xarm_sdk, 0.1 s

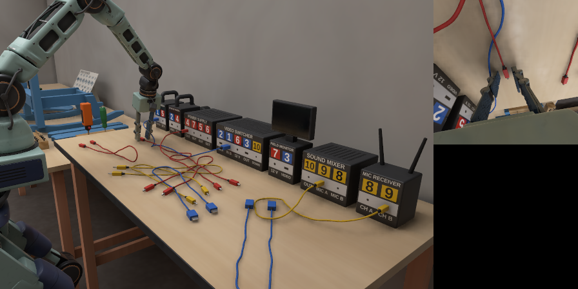R 528 223 27, -2 31 -95, -100 -6 0, 34. Base. Camera -68 -1044 415, 58 76 -30, 79 -61 0
arm.set_servo_cartesian([528.4, 222.9, 27.0, 179.7, 18.0, -86.4])
arm.set_gripper_position(209)
base.move(0.0, 0.0, 0.0)

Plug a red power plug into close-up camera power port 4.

arm.set_servo_cartesian([528.8, 223.1, 25.2, 180.0, 17.7, -86.3])
arm.set_gripper_position(0)
base.move(0.1, 0.0, 0.0)
